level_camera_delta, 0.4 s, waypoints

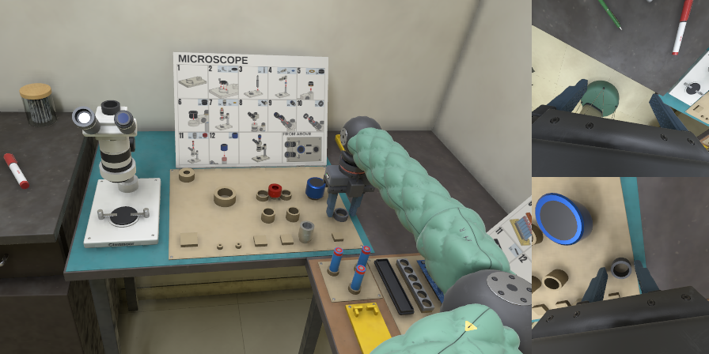R 246 658 787, 0 100 0, 99 0 17, 48. L -579 425 594, 0 100 0, 90 0 44, 110. Camera 680, 6 59 81, 100 -10 0

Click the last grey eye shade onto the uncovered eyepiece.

R499505500500500499460 L500500500
